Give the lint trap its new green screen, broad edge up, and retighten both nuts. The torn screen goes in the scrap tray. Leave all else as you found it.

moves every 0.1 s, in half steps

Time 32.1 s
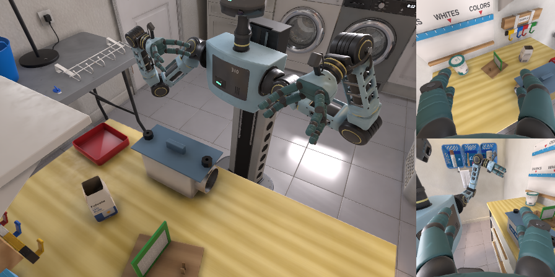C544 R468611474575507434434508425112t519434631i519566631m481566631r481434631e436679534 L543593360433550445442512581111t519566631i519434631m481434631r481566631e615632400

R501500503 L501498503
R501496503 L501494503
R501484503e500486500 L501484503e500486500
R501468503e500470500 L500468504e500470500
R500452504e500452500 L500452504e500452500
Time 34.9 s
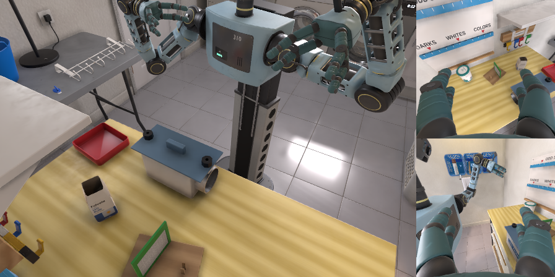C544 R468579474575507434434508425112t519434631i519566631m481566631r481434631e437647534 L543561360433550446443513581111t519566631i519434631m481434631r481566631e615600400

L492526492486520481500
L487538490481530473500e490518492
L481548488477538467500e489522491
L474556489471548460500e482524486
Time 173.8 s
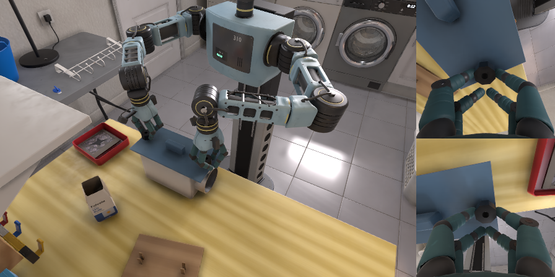C544 R448652417506600506430500572027t519478631i519522631m481507627r481492627e436601490 L499651380504600492590500543028t519521631i519477631m481490628r481510628e573603383

R513498484500658500500t500505499i500489497m500505502r500495502 L477500499501658498500t500496499i500507498m500494502r500506502
R508500482500656500500t500504499i500491498m500506502r500494502 L476500505500658500500t500497499i500506499m500495502r500505502e494496500
R503500482498656499500t500504499i500492498m500505501r500494501 L476500510500658500500t500495499i500508498m500498501r500502501
R499500482498656499500i500493498m500504501r500496501 L479500515500658500500t500492498i500512497m500503499r500497499
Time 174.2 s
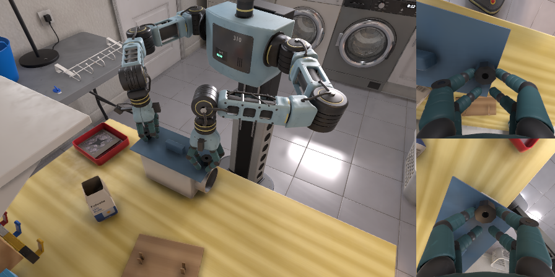C544 R449652414508600500507500600028t518477631i519522631m481513629r481486629e436602490 L495651380497600492592500461028t519522631i519477631m481486630r481514630e573603383

R494500482498658499500t500506499i500490497m500500499r500500499 L481500518500656500500t500491498i500514496m500506498r500494498
R489498485500658500500t500509497i500485495m500494498r500506498 L484500522500656500500i500513496
R486498487500658500500t500512496i500481493m500490496r500510496 L490500524500658500500t500492498i500511497m500502499r500498499e500500500
R482498490500656500500r500509497 L494500526500658500500t500494499i500509498m500498501r500502501e500500500
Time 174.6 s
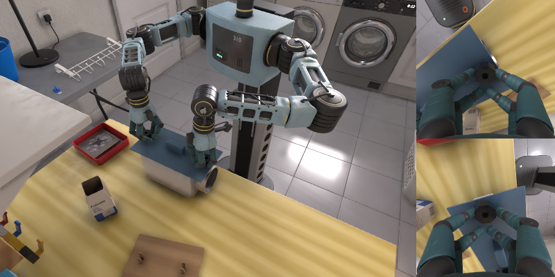C544 R447652410505600494579500561027t518478631i519521631m481507627r481492627e436602490 L493652382493600497532500405028t519521631i519477631m481490628r481510628e573603383

R481498494500656500500i500482494m500495498r500505498 L499500528500658500500t500495499i500507498m500495502r500505502e500500500
R478498500499656502500t500510497i500484495m500499500r500501500 L504500528500658500500t500497499i500506498m500494502r500506502e500502500
R477498503499658502500t500508498i500486496m500502501r500498501e503508497 L509500525500656500500i500505498m500495501r500505501e500502500
R477498508499658502500t500507498i500487496m500503501r500497501e503506499 L514500523500656500500t500497499i500504499m500496501r500504501e500502500
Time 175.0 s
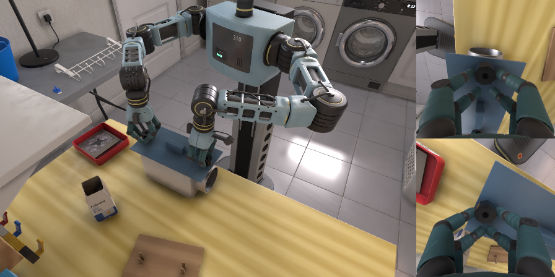C544 R444652410498600492598500482027t518478631i519522631m481507627r481492627e436602490 L493652386493600504451500413029t519522631i519477631m481485630r481515630e573603383

R479498513500654500500t500506498i500488496m500504501r500496501 L517500520500654500500t500495499i500507499m500500499r500501500e496504500
R483498515500636500500i500489497m500504501r500496501 L517498516500636500500t500492498i500512497m500506498r500494498e496504500
R487498514500612500500i500488497m500502501r500498501 L517500511501612498500t500488496i500518494m500512495r500488495e494498500
R494498510499574502500t501509497i500484495m500497499r500503499 L512500507500574500500t500487496i500518494m500511496r500488496e496502500
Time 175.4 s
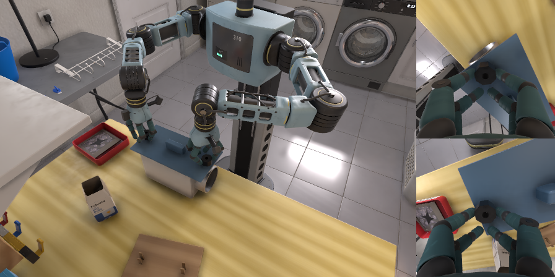C544 R441652411494600495563500422028t518478631i519522631m481511628r481488628e436602490 L495652388497600507406500466027t519521631i519478631m481491627r481509627e573603383

R497498507t501511496i500480493m500493497r500507497 Lt500489497i500516495m500506498r500494498e496502500
Rt500512496m500492497r500507497 Lt500491498i500513496m500499501r500501501
Rm500496498 Lt500493498i500510497m500496502r500505502
Rt500511497i500482494m500498500r500502500 Lt500494499i500508498m500494502r500506502
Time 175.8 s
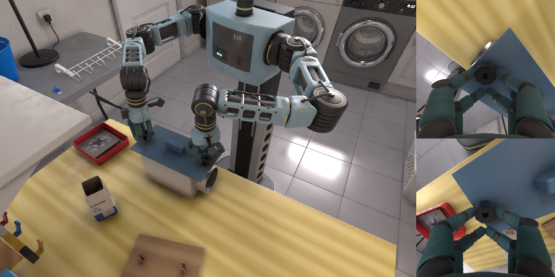C544 R441652412493600495554500416027t518478630i519522631m481506626r481493626e436602490 L496652389498600508403500477028t519522631i519478631m481491628r481509628e573603383

Rt500510497i500483494m500499500r500501500 Lt500495499i500506498m500493502r500507502
Rt500509498i500484495m500500501r500500501 Lt500496499i500505499m500494502r500506502
Rt500508498i500485496m500501501r500499501 Lr500503501
Ri500487496m500502501r500498501 Lt500493498i500510497m500502499r500498499
Rt500507499i500488497m500504501r500497501 Lt500491498i500513497m500506498r500494498
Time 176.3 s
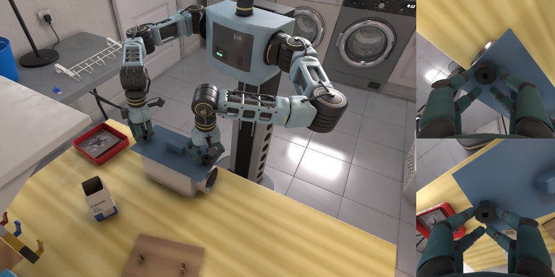C544 R441652412493600495554500416028t518478631i519522631m481508628r481491628e436602490 L496652389498600508403500477028t519522631i519477631m481486629r481514629e573603383

Rt500505499i500490497m500505501r500495501 Lt500490497i500514496m500507497r500493497
Ri500491497m500505501r500495501 Lr500495498
Rt500504499i500492498m500504501r500495501 Lt500491498i500512497m500501500r500499500
Rt500505498i500491497m500501500r500499500 Lt500493498i500510497m500498501r500502501
Rt500508498i500486496m500496499r500504499 Li500509497m500497501r500504501
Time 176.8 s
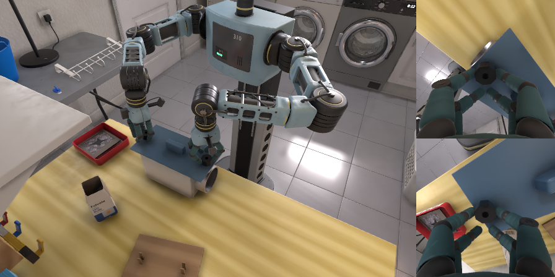C544 R441652412493600496554500416028t518477631i519522631m481513629r481486629e436602490 L496652389498600508403500477028t519522631i519478631m481491628r481509628e573603383

Rt500511497i500482494m500492497r500508497 Lt500494499i500507498m500496502r500505502
Rt500505499i500491498m500497499r500503499 Lt500497499i500504499m500499500r500501500
Rt500499500i500501500m500503501r500497501 Lt500499500i500501500m500502499r500498499
Rt500497500i500503500m500507502r500492502 Lt500502500i500498500m500500499r500499499
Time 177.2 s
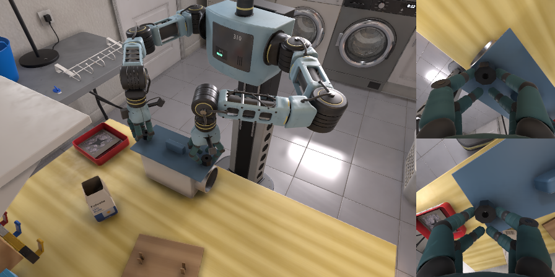C544 R441652412493600495554500416029t518477631i519522632m481509628r481490628e436602490 L496652389498600508403500477029t519522631i519477631m481489628r481512628e573603383

Rt500496500i500504500m500509502r500491502 Lt500504500i500496500m500497500r500502500
Rt500493500i500507500m500514502r500488502 Lt500508500i500492500m500487502r500512502
Rt500496500i500505500m500513502r500489502 Li500494500m500486503r500514503
Rm500510501r500491501 Lt500502500i500498500m500487502r500513502
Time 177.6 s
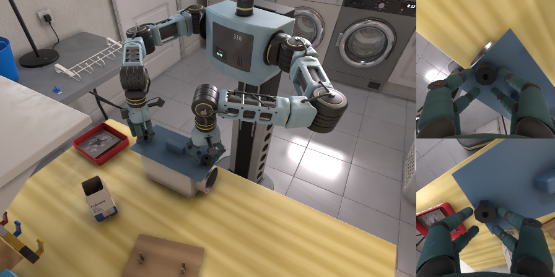C544 R441652412493600496554500416041t518471631i519528632m481522630r481478630e436602490 L496652388498600508403500477042t519529631i519471631m481480629r481519630e573603383

Rm500506501r500494501 Lr500508501
R503496503500486500500m500504500 L499496502500486500500m500495501r500505501
R504492500500462500500r500497500 L496492500500462500500
R509488495500428500500 L490488498500428500500
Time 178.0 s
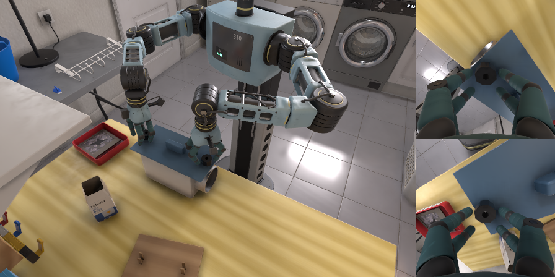C544 R441652411493600495559500419042t518471631i519529632m481528631r481472631e436602490 L496652388498600508404500471042t519529631i519471631m481472631r481527631e573603383

R514486493500392500500m500501500r500499500 L485486494500392500500r500501500
R518488493501368498500 L484488491500368500500e496490498
R521492496501352498500 L486492487500354500500
R522496500500348500500 L490496483500348500500
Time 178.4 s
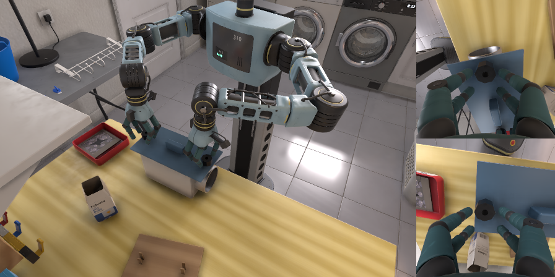C544 R443650410497600493595500469042t518471631i519529632m481529631r481471631e436601490 L493650387494600505440500420041t519529631i519471631m481472631r481528631e573602383

R523496503498344499500 L493496482500344500500
R522498509498344499500 L498498480499344502500
R521498513501344498500 L503498482497344501500
R519500517500344500500 L508498482498344499500e498494499
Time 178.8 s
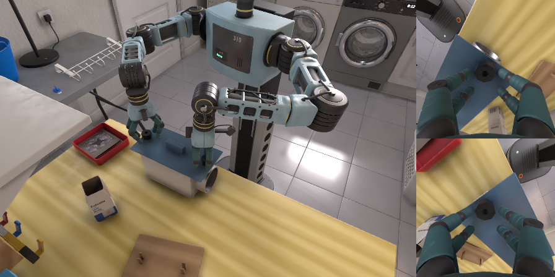C544 R447650410504600493587500550042t518471631i519529632m481529631r481471631e436602490 L493650383492600498519500402041t519529631i519471631m481472631r481528631e573602383

R516500520500344500500 L511498483500342500500
R512500523500344500500 L514498487499342502500
R507498525500344500500 L517498490499344502500
R502498527500342500500 L522498494499344502500
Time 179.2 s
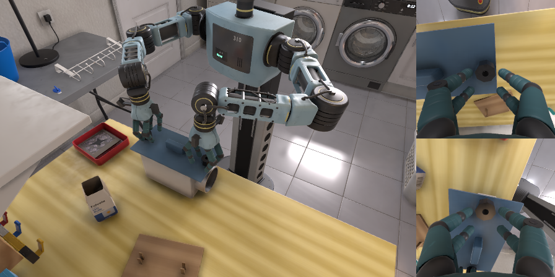C544 R449650413508600498521500598042t518471631i519529632m481529631r481471631e436602490 L495650380496600493586500448041t519529631i519471631m481472631r481528631e573602383

R497498527501342498500 L522500499500344500500e494498500
R494500526501344498500 L523500503500344500500
R488500523501344498500 L523500507500344500500
R485500520500344500500 L521498513498344499500
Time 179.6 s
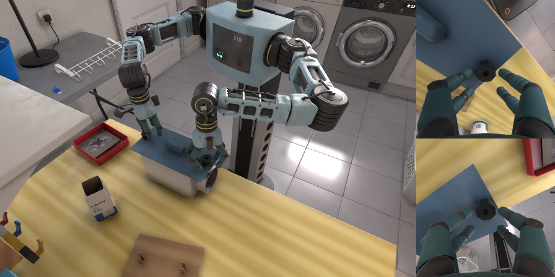C544 R448650417507600505441500581042t518471631i519529632m481529631r481471631e436601490 L498650380503600492596500529041t519529631i519471631m481472631r481528631e573602383

R482498516500344500500 L519498517498344499500
R480498511500344500500 L516498520498344499500e494500500
R477498508500344500500 L512498523500342500500
R477498503500344500500 L507498525499342502500
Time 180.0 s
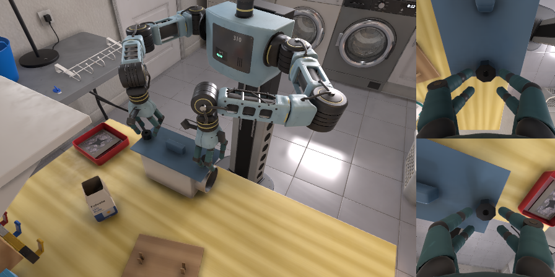C544 R445650418501600508401500510042t518471631i519529632m481529631r481471631e436600490 L501650382508600496542500591041t519529631i519471631m481472631r481528631e573602383

R478498500500344500500 L503498525499344502500
R481502494500344500500 L498502525500344500500
R482504490500344500500 L494504524500344500500e496506500
R486508487500354500500 L491508522500354500500e500502500
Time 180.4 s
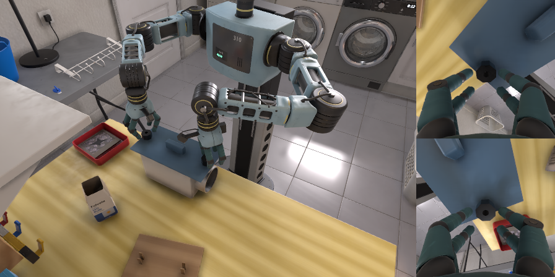C544 R442650417494600506426500433042t518471631i519529632m481529631r481471631e436599491 L501650386508600503461500592041t519529631i519471631m481472631r481528631e573604383

R489510489500374500500 L490510518500374500500
R492510492502408501500 L492510514500408500500
R497506497500444500500 L494506508500444500500
hold
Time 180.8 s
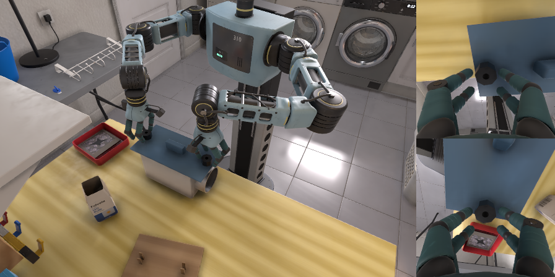C544 R440652415492600502474500404042t518471631i519529632m481529631r481471631e436599490 L500652388505600507417500556041t519529631i519471631m481472631r481528631e573604383

hold
hold
L500498504
hold
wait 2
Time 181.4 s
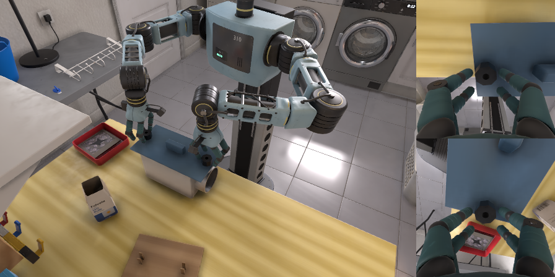C544 R440652415492600502478500402042t518471631i519529632m481529631r481471631e436599491 L499652388504600507415500552041t519529631i519471631m481472631r481528631e573604383

R497498501500490500500t500505500i500494499m500496500r500505500 L498496506500486500500t500494500i500505500m500505500r500495500
R497498501500480500500 L497494507500474500500
R497498501500480500500t500505500i500494500m500496500 L497494507500474500500t500494500i500505500m500505500r500495500
R499498502499490502500t500505500i500495500m500496500r500505500 L500496506500486500500t500495500i500505500m500505500r500495500
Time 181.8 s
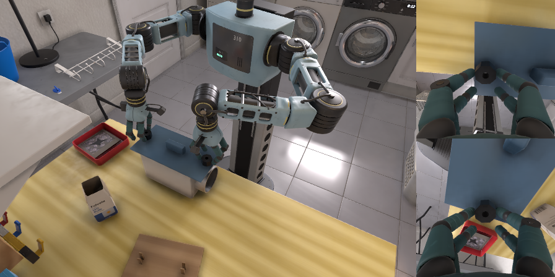C544 R440652415492600501486500401031t518476631i519524631m481525631r481476631e436599491 L499651388504600508410500543031t519523632i519476631m481477631r481524631e573604383

R500498506499518502500t500505500i500496500m500496500 L503498503500516500500t500498500i500501500m500501500r500499500
R502498510500548500500t500501500i500499500m500496500r500504500 L507498499500548500500t500494498i500508498m500508498r500493498
R505498515500586500500t500503499i500495499 L511498494500586500500t500489496i500516495m500514495r500486495
R509500519500616500500t500508497i500487496m500491497r500510497 L513498490500616500500t500486495i500520493m500518493r500482493
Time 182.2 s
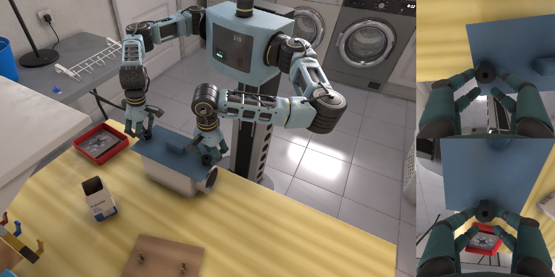C544 R440652416492600503460500408029t518477631i519522631m481521631r481480631e436599491 L500651388506600506424500566027t519521631i519477631m481487628r481514628e573604383

R514500519500634500500t500513495i500480493m500484494r500516494 L513498486500634500500t500487495e494494500
R516498518499642502500t500514495i500480492m500484494r500516493 L511498483500644500500t500486495i500521492m500508497r500492497e498490499
R520498515500646500500t500515495i500479492r500511495 L508498482500648500500t500488496i500518494m500501500r500499500
R521498511500648500500r500505498 L501498481500650500500t500490497i500516495m500499501r500501501
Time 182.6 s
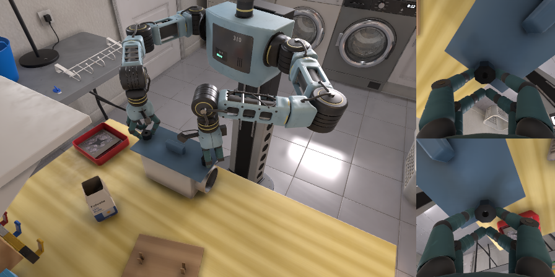C544 R443652418497600508408500461027t518478631i519521631m481507626r481494625e436600490 L502651385509600501491500600027t519520631i519477631m481493626r481507626e573603383

R521498507500648500500t500514496m500497500 L496498483500650500500t499491498i500514496m500498502r500502502
R523498503499648502500t500513496i500480493m500498500r500502500 L492498484500650500500t499492498i500513496m500497502r500503502
R522498500499648502500i500481494m500499500r500501500 L488498486500648500500t500493498i500511497m500496502r500504502e494494500
R521498496499648502500t501511497i500483494m500501500r500499500 L486498487500648500500t500495499i500509498m500495502r500505502
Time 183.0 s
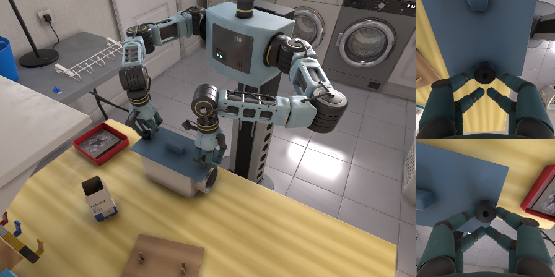C544 R446652418503600508408499538027t518479631i519522631m481507627r481493626e436601490 L501651381507600495565500576027t518521631i519477631m481490628r481510628e573603383

R518498493498648499500t501509498i500485495m500503501r500498501 L482498492500650500500t500496499i500507498m500494502r500506502
R515498489498648499500t500508498i500487496m500504501r500496501 L480498496500650500500i500506499m500494502r500506502
R511498485498648499500m500504501 L478498500500650500500t500497499i500505499m500495501r500505501
R507500483500648500500t500507498i500488496m500503501r500497501 L479498504500650500500t500496499i500506498m500498500r500502500e500498500
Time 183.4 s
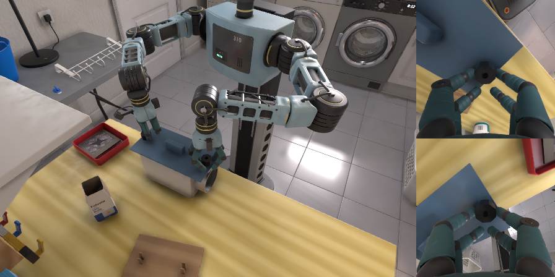C544 R449652416508600503462500593027t518478631i519522631m481511628r481490627e436602490 L497651380501600492600500507029t518521631i519476631m481484630r481517630e573603383

R503500482500648500500t500509498i500486496m500501501r500500501 L479498509500650500500t500494498i500509497m500502499r500498499e500498500
R501498483499650502500t500510497i500484494m500497499r500503499 L480498511500650500500t500491498i500514496m500507498r500493498e500498500
R496498483499650502500t500511497i500483495m500496499r500504499 L483498515500648500500t500489497i500517495m500510497r500490497e500498500
R491498485499648502500m500497499r500502499e500508500 L484498517500648500500i500518495m500509497r500491497e497500503
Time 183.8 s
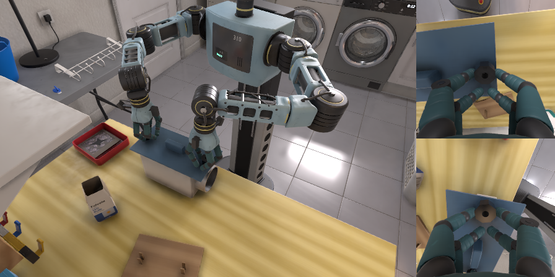C544 R448652412507600497540500592027t518478631i519522631m481509627r481492627e436602490 L494652381495600494574500433027t518520631i519477631m481491628r481510628e573602383

R488498488498648499500t501510497i500485495m500500499 L489498521500648500500t500491497i500515496m500503499r500497499e500502500
R485498489498648499500t501508498i500487496m500503501r500497501 L492498525500650500500t500494498i500512497m500496501r500504501e494500500
R482498492498648499500t500507498i499489497m500505502r500495502 L496498524500650500500t500495499i500509498m500493502r500507502
R480500496499648502500 L500498526500650500500t500497499i500508498m500492502r500508502
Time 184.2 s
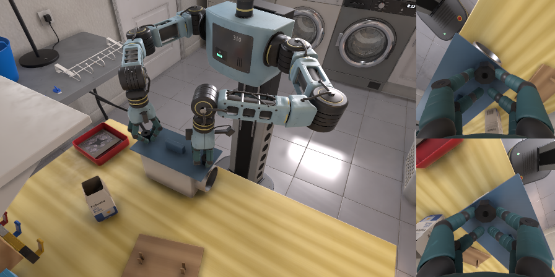C544 R446652410503600492593500536028t518478631i519522631m481512628r481489628e436603490 L492652384492600500504500400028t518521631i519476631m481488628r481512628e573602383

R480500502499648502500t500507498 L505498524500650500500i500506498m500494502r500506502
R481500505499648502500t501508498i499487496m500500499r500500499 L510500524500650500500t500497499m500495501r500505501
R481498509500648500500i499486496m500498499r500502499 L516500520500650500500t500494499i500510498m500501500r500499500e500502500
R482498512500646500500t500509497i499486495 L518500519500646500500t500491498i500515496m500507498r500493498e500500500
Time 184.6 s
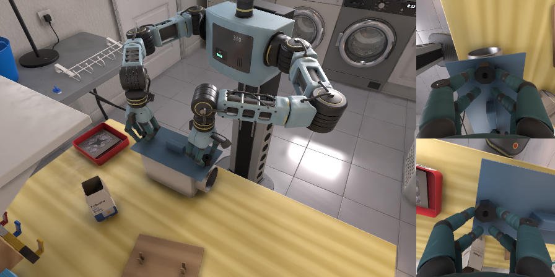C544 R443652410496600493591500459027t519478631i519522631m481512628r481489628e436603490 L494652388494600506431500428028t518521631i519477631m481484630r481516629e573603383

R484498513499630502500t500510497i499484495m500497499r500503499 L518498514500628500500t500488496i500519494m500512496r500488496e500498500
R488500512499606502500m500497499r500503499 L516498509500606500500t500489496i499517494m500508497r500492497e500500500
R494498510499570502500 L511498505500570500500t500491497i499513496m500501500r500499500e494496500
Ri499485495m500499500r500501500 Lt500494498i499510497m500495502r500505502e496502500
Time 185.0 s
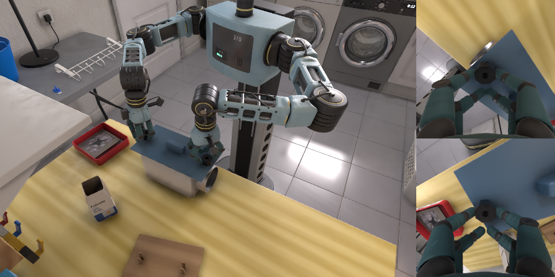C544 R441652412493600496557501418027t519478631i519522631m481510627r481492627e436603490 L496652389498600508403500474027t518521631i519477631m481492627r481508627e573603383

Rt500509498m500501501r500499501 L503498503t500495499i499508498m500493503r500507503
Rt500508498i499487496m500502501r500498501 Lt500496499i499506498m500493502r500507502
Rm500503501r500497501 Li499505499m500494502r500506502
Rt500507498i499489497m500504501r500496501 Lt500496499i499505499
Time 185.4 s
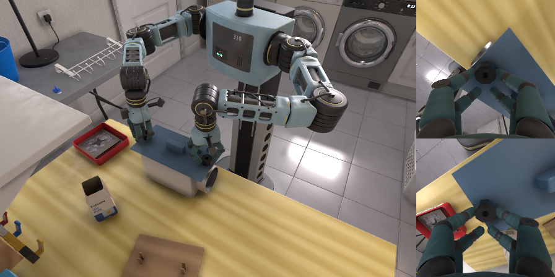C544 R441652412492600496553501415028t519478631i519522631m481512628r481489628e436602490 L496652389498600508403500478028t518522631i519477631m481484630r481516630e573603383

Rt500505499i500492498m500503501r500497501 Li499505499m500499500r500501500
Rt500502500i500497500m500499500r500501500 Lt500499500i500502500m500501500r500499500
Rt500499500i500501500m500499500r500501500 Lt500501500i500499500m500501499r500499499
Rt500497500i500503500m500501500r500499500 Lt500503500i500497500m500498500r500502500
Rt500495500i500505500m500504500r500496500 Lt500505500i500495500m500496500r500504500
Rt500492499i500508499m500512501r500487501 Lt500508500i500493500m500489501r500511501
